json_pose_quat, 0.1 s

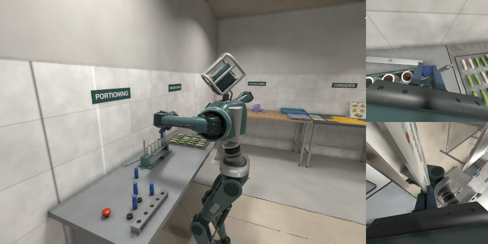R 108 -409 187, -40 61 -68, -87 -1 50, 2. L 555 -122 200, 64 -23 -73, -34 -94 -1, 21. Base. Camera -145 1074 638, 38 -89 -25, -92 -39 1
{"right": {"position": [0.108, -0.409, 0.187], "rotation": [0.048, -0.590, 0.702, 0.396], "gripper": 0.002}, "left": {"position": [0.555, -0.122, 0.200], "rotation": [0.061, 0.916, -0.162, 0.362], "gripper": 0.021}, "base": [0.000, 0.000, 0.000]}

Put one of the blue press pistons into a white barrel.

{"right": {"position": [0.108, -0.409, 0.188], "rotation": [0.047, -0.589, 0.702, 0.397], "gripper": 0.000}, "left": {"position": [0.555, -0.122, 0.194], "gripper": 0.017}}
